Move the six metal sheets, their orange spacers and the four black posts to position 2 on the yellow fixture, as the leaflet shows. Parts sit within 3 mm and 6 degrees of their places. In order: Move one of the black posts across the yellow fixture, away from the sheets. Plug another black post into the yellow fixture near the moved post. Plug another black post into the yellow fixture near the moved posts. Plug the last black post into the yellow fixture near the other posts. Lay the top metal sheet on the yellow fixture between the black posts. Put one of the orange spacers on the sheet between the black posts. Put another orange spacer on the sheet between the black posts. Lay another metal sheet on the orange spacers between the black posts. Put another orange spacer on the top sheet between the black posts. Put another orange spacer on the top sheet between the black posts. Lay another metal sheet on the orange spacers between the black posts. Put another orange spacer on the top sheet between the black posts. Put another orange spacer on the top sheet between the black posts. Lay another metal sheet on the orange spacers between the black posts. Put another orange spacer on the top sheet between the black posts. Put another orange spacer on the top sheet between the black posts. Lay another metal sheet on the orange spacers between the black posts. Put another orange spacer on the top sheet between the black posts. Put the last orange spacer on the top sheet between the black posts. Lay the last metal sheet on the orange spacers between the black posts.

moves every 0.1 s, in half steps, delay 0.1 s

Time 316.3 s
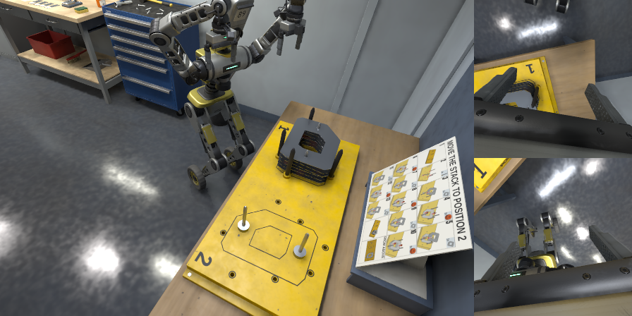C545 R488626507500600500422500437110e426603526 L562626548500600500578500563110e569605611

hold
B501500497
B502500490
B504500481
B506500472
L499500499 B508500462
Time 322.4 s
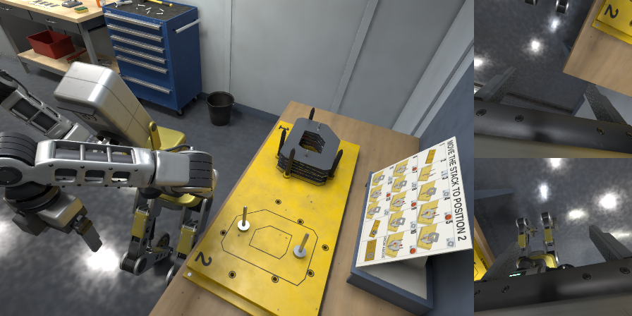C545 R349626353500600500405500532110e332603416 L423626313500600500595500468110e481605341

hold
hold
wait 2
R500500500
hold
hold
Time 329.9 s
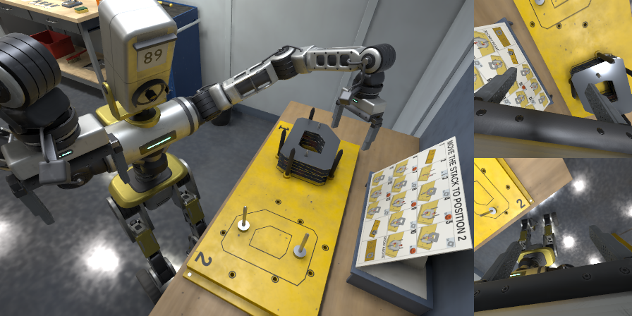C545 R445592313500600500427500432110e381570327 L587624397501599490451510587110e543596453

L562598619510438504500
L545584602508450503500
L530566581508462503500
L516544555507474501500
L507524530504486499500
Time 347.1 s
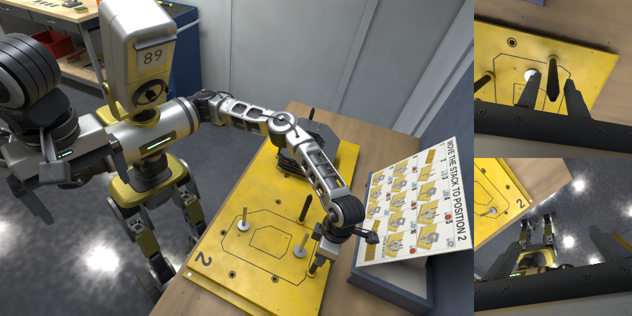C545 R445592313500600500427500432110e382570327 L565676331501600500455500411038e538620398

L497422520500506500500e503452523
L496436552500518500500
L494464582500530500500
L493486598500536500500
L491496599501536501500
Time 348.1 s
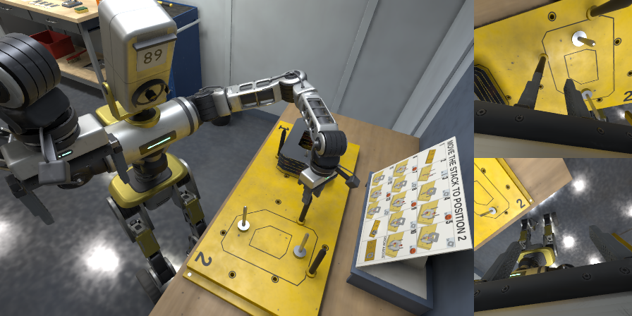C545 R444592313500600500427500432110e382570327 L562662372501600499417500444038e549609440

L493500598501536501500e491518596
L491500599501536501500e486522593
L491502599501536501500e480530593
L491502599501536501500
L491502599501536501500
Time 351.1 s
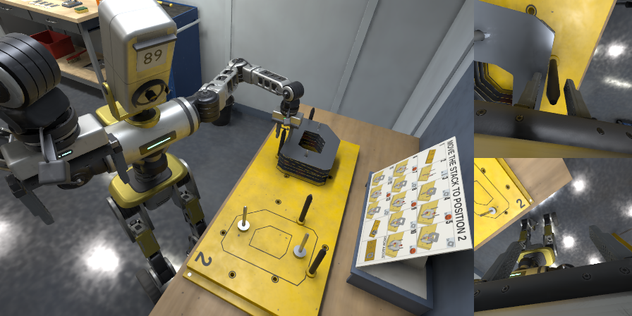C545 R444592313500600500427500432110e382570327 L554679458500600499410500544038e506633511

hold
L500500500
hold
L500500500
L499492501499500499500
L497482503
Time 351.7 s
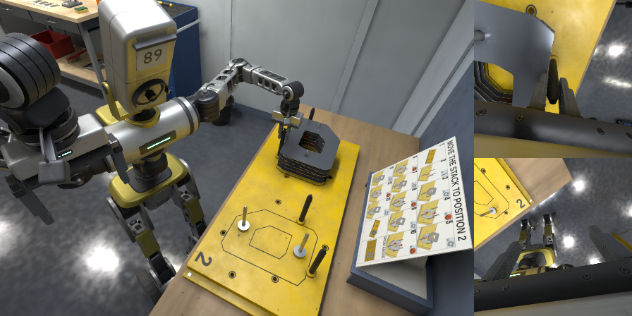C545 R444592313500600500427500432110e382569327 L554679458500600499410500544018e506633511

L494476503497500494500
L492476503497500492500
L493482501
L497484500
hold
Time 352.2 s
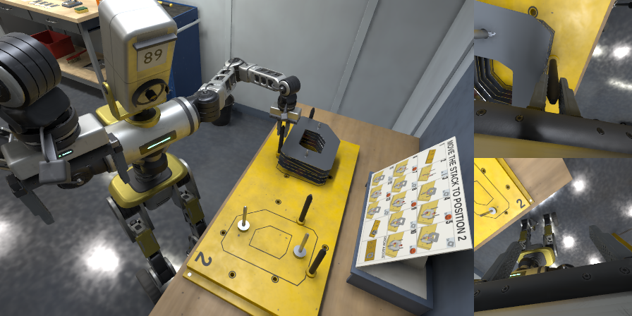C545 R445592313500600500427500432110e382569327 L553675459504600498410505544018e502633512

hold
L489498506496500490500
L480500508490500482500
L479498510490500482500
L483496508493500484500
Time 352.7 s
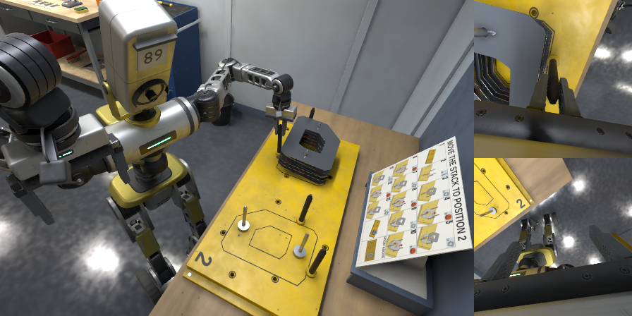C545 R445592313500600500427500432110e382569327 L550675460513599493411514543018e496634514

L489486506
L492478500e496506501
L489482486503500506500e523502497
L483490469504500510500
L472490441508502517500
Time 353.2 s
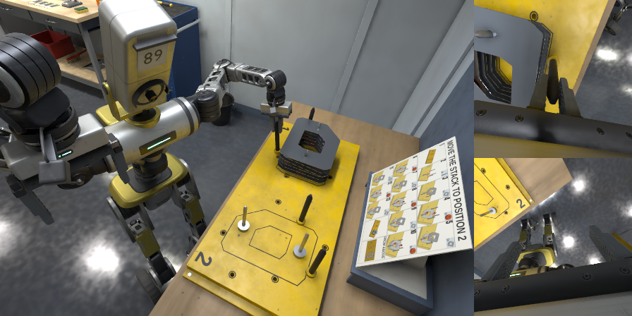C545 R444592313500600500427500432110e382570327 L547671459515599492411517543018e491637515

L463484418510502521500
L468486405510500518500e615466453
L477492398507500513500
L486498395
L494500395500500503500
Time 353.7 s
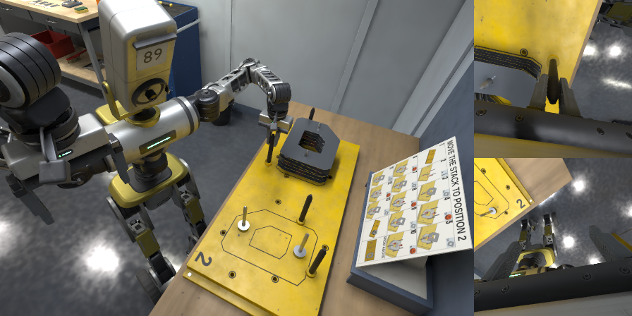C545 R445592313500600500427500432110e381569327 L539669435500600501411500545018e518629505

L499500394
L497500393
L499500394
L499498394
L499498394
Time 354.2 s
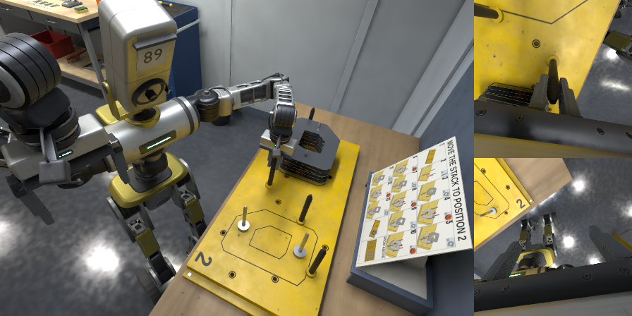C545 R445592313500600500427500432110e381569327 L539669405499600501410499544018e543631478

Re500502500 L499500394e535498394
L499500394
L499498394
L499500394
L500500395
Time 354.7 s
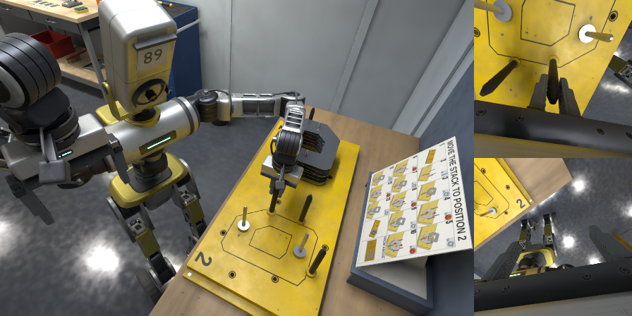C545 R445592313500600500427500432110e382569327 L538670376499600501410499544018e553631447

L500500395
L500498395
L502498394
L502498394
L502498397
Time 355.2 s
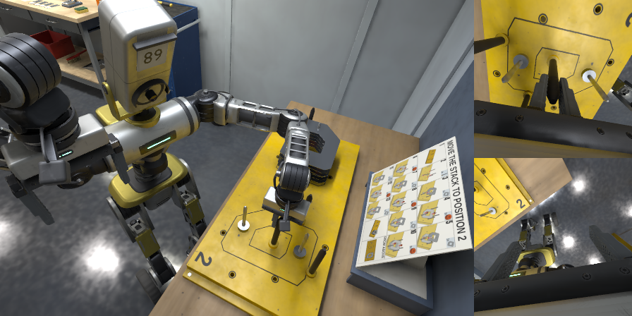C545 R445592313500600500427500432110e382569327 L537671347499600501410498544018e549631419

L502498402
L501498425
L503498452
L506496477
hold
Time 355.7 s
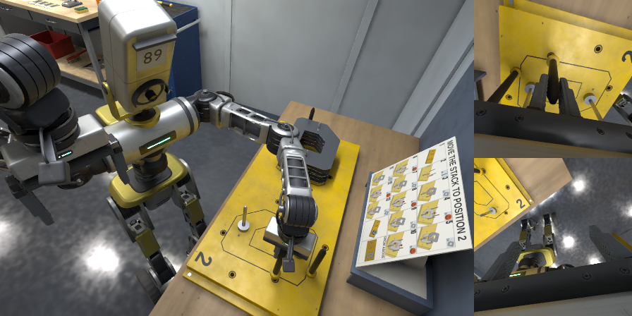C545 R444592313500600500427500432110e382569327 L537671326499600501410499544018e539629398

L503496500
hold
hold
L500504500499500499500
L503512500
L503520500
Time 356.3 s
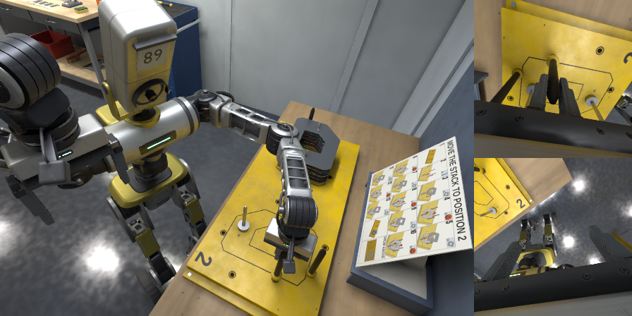C545 R444592313500600500427500432110e382569327 L537672326500600500410500545018e538629397

L500524500
L499526501
L500522500
L500510500
hold
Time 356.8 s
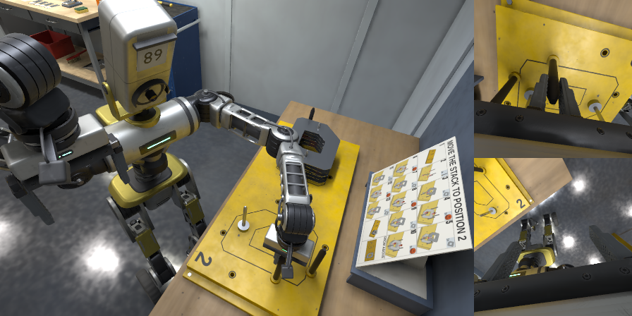C545 R445592313500600500427500432110e382569327 L538678326500600500410500544018e539632398

hold
L500500500500500500520
hold
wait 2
L500498500
L500482500
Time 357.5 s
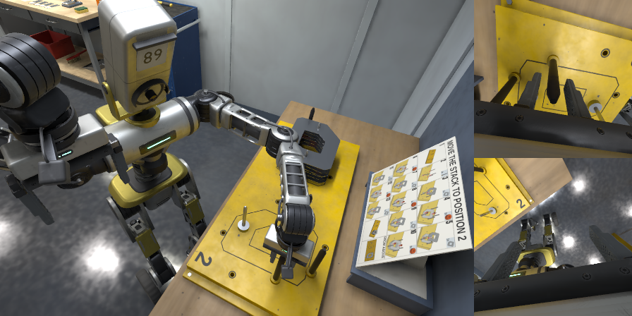C545 R444592313500600500427500432110e382569327 L538678326500600500410500544038e539632398

L500460503
L504434513499496499500
L511420531500490500500
L521440564500482500500
L530472592500476500500e547476589
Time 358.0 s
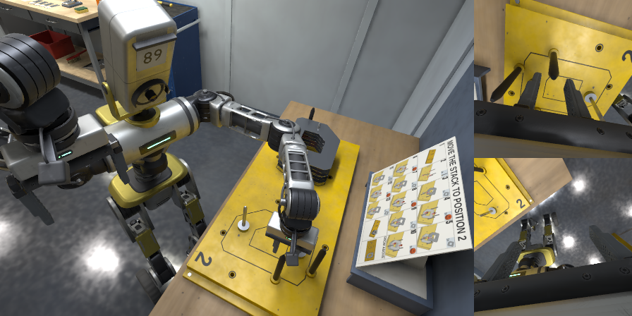C545 R444592313500600500427500432110e382569327 L539665329500600499409500541038e540626400

L532492606501472501500e547484606
L534498608501470501500e538498606
L532500606501470501500
L532502606501470501500
L534502608501472501500
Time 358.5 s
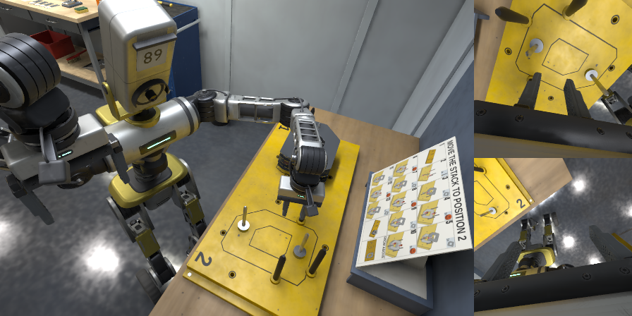C545 R444592313500600500427500432110e382570327 L547661357500600499401501517038e551624427

L534502608500472500500
L532500606500470500500
L532500606501470501500
L534500608501472501500
L534500608501472501500
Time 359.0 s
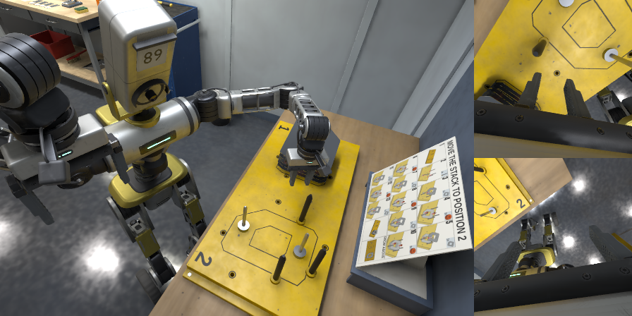C545 R444592313500600500427500432110e382570327 L556661386500600499401500489038e551626456

L532500606501472501500
L532502606501470501500
L532500606500470500500
L534500605500472500500
L534500605503472500500
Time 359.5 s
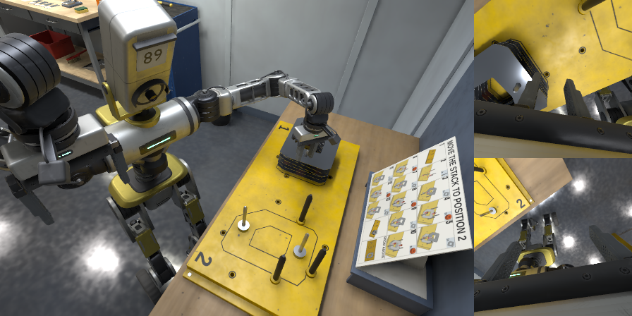C545 R444592313500600500427500432110e382570327 L565662416500600499408499462038e542629481

L534500605503472500500
L532500606500472500500
L532502606500472500500
L532502606501472499500
L534502605503472500500e467508530
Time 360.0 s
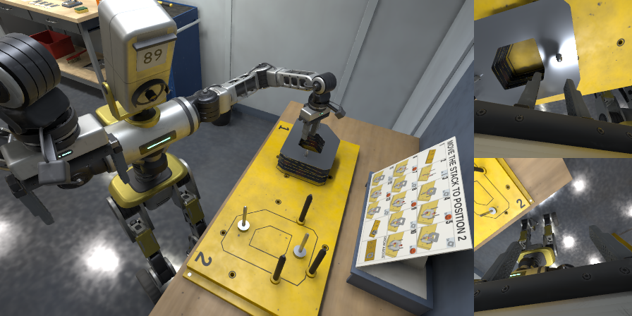C545 R444592313500600500427500432110e382569327 L575662445500600499421499438038e529630496

L534502605501474501500e475508523
L535504606500474500500e476504518
L532506606500476500500e477492514
L532506606501476499500e484486510
L534506605501476499500
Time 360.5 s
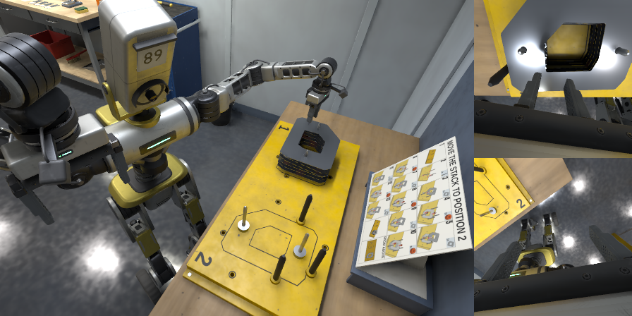C545 R445592313500600500427500432110e382569327 L584663475499600499439498421038e521631503

L531506599501476499500
L525504576501482499500
L518502550501490499500
L510502521501496499500
hold
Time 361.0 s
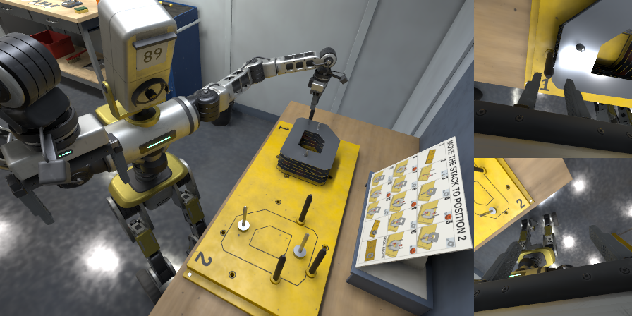C545 R444592313500600500427500432110e381569327 L591664498500600499455499411038e521629502

L500500500
hold
L500502500
L503514500501498501500
L503528500
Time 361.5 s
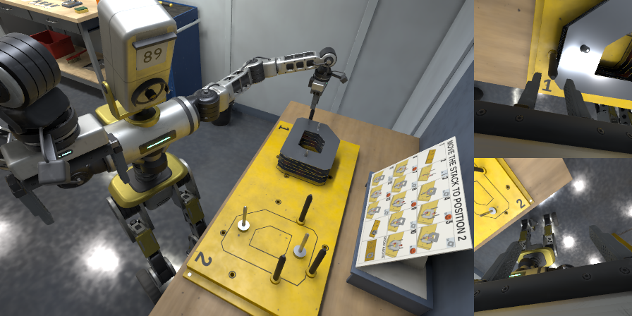C545 R444592313500600500427500432110e381569327 L591665499500600500455500410038e521629502

L501548499
L500562500
L500552500
L500534500
L500516500
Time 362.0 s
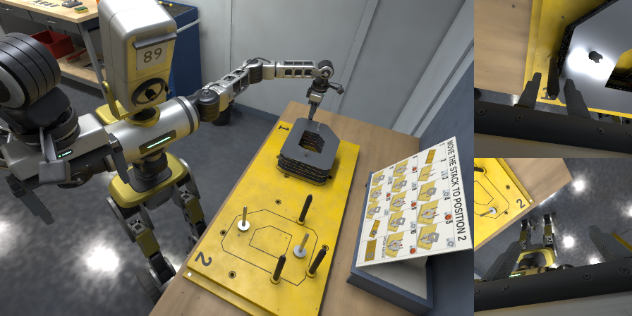C545 R445592313500600500427500432110e381569327 L591678498499600500456500410038e520629503

hold
hold
L500500500501500499462
hold
hold
hold
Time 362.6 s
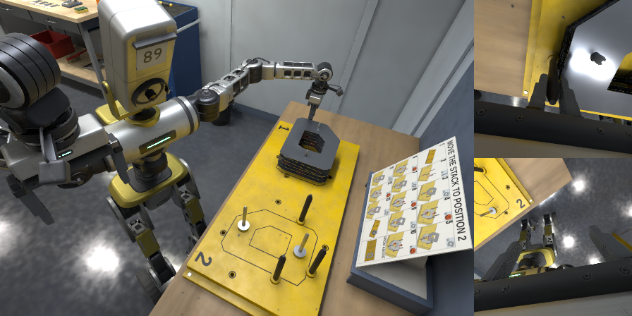C545 R444592313500600500427500432110e381569327 L591679498500600501456501410017e519629504

L500498500
L501488501499500501500
L501476504496500501500
L503474506494500503500e507506493
L504478507494500503500
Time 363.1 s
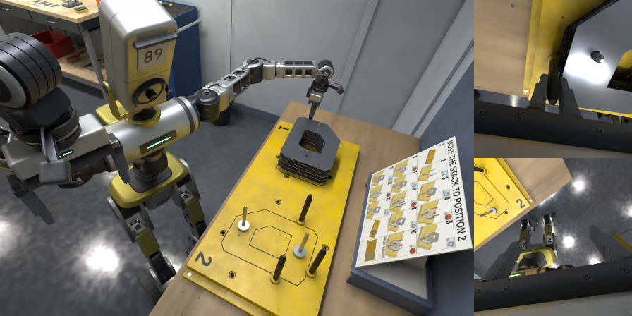C545 R445592313500600500427500432110e381569327 L592677499499600498456498410018e520629503

L503484506496500501500
hold
hold
L500484500
hold
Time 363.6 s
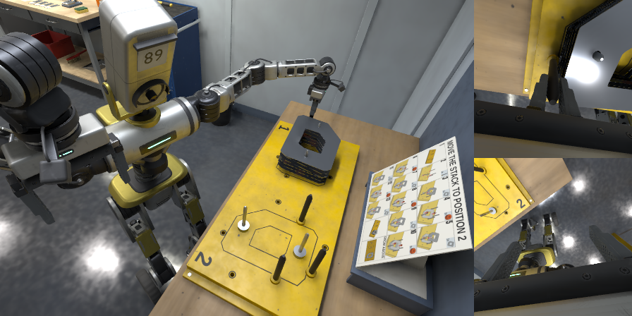C545 R445592313500600500427500432110e382570327 L592675500497600495456495410018e522630502

hold
L503496508492500503500
L508500517483500508500
L510498521483498508500
L507494516486500506500
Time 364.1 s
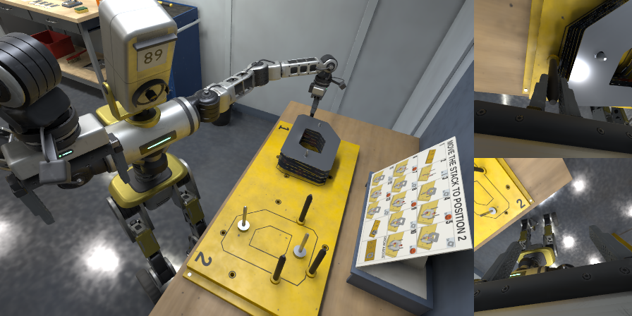C545 R445592313500600500427500432110e382570327 L594674503493599487457485411018e525630499

L504486510
L499482507
L484486510504500499500
L465492518507500496500
L441492525511500494500
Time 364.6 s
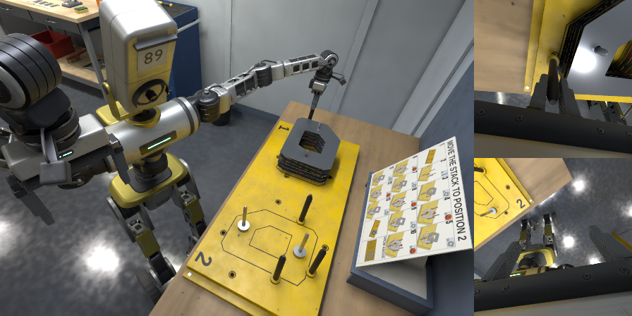C545 R445592313500600500427500432110e382570327 L592672506493599485457483412018e528630497

L422488527516500493500
L411486507516500493500e392486556
L407486477513500493500e387472545
L417490445508500494500
L434494417
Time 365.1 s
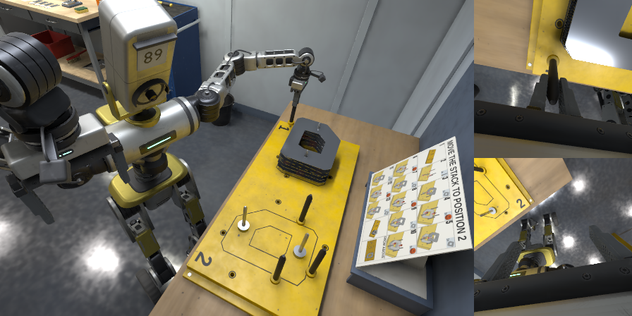C545 R445592313500600500427500432110e382569327 L570669506500600499456499410018e501626512

L448498402
L452498401
L452496401e497504500
L453496400e507506499
L455498398e518504496
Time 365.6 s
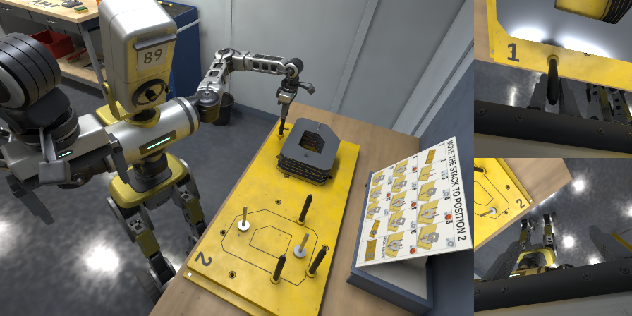C545 R444592313500600500427500432110e382570327 L555669480500600499456500410018e492625515

L455498398e531502492
L458496398
L459496397
L463498395
L469498392
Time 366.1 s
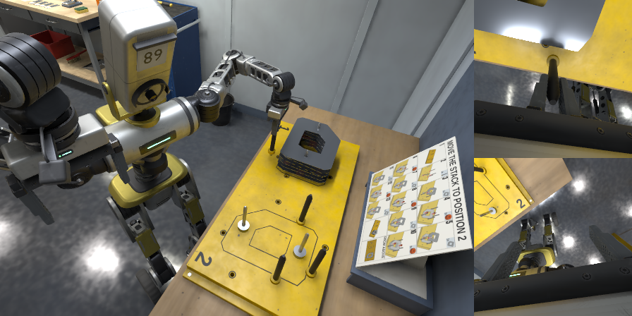C545 R444592313500600500427500432110e382569327 L543669452500600499456500410018e501625512

L476498391
L479498391
L476496391
L470498394
L462498397
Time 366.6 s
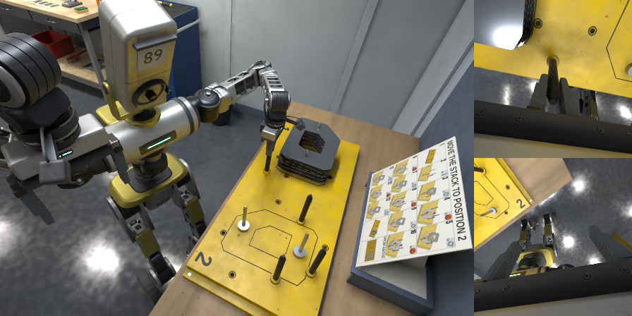C545 R445592313500600500427500432110e382569327 L536669423500600499456500410018e529628497

L453498400e584524380
L445498405e567512377
L438496409500500500500
L432496415
L428498416499500501500e524490371
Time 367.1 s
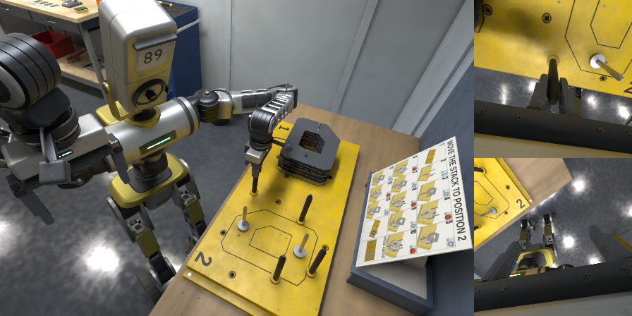C545 R445592313500600500427500432110e382570327 L521669397501600500456500410018e550634463

L427500418e511480376
L431500416e497480376
L435504412e487484380
L442508411e476488385
L455506426e477492415
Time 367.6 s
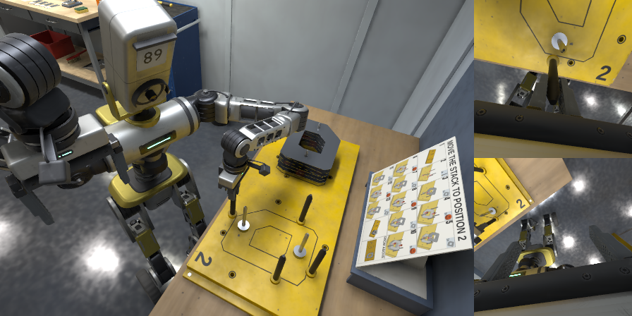C545 R444592313500600500427500432110e381569327 L503670373500600500456500410018e552630428

L469504449
L486502472
L496498490
hold
hold
L500504500
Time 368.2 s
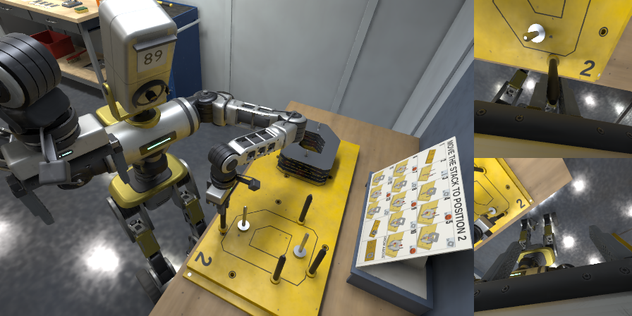C545 R445592313500600500427500432110e382570327 L497671363500600499456499410018e547629414

L501512501503500500500
L501522501
L501526499
L500526500
L500520500
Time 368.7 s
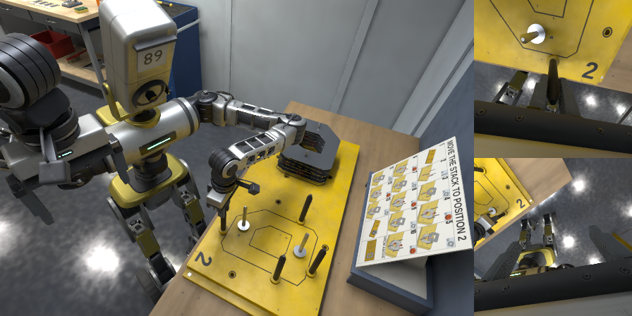C545 R445592313500600500427500432110e382570327 L497676363500600501456500410018e548632414

L499510501
hold
hold
hold
L500500500500500500520
hold
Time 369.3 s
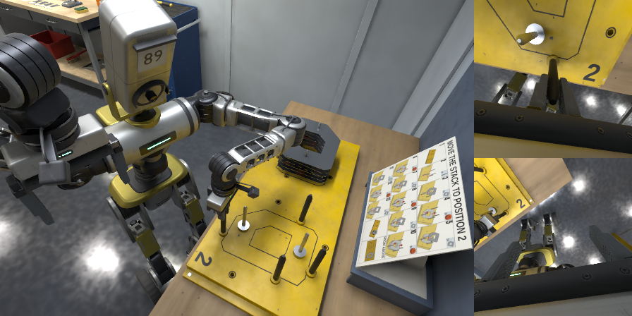C545 R444592313500600500427500432110e382570327 L497679363500600500456500410018e548633414

hold
hold
L501492501
L500476500
L504450501500502500500
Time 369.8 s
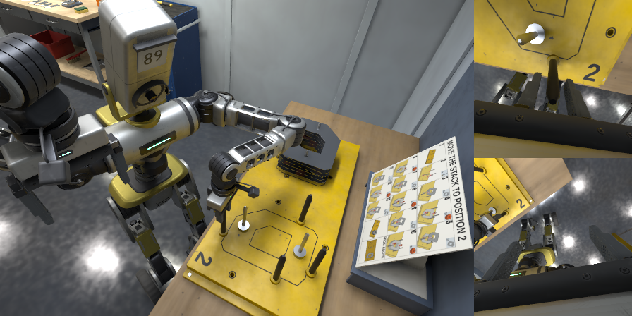C545 R444592313500600500427500432110e382570327 L497678364500600500456500410038e548633414

L511424508500506500504e501448510
L531426525500514500505e510438541
L557452545500524500500e520466574
L575480561501534501504e524492600
L582494565501538501500
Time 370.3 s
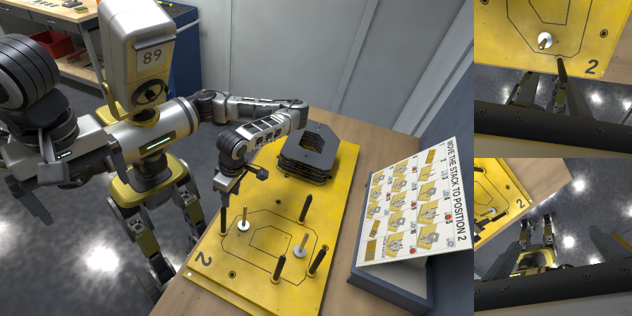C545 R444592313500600500427500432110e382570327 L504663369500600500446500416043e550622423

L582498565500536500504
L581500564501536499500
L582500565501538499504
L582500565501538499500
L582500565501536499504
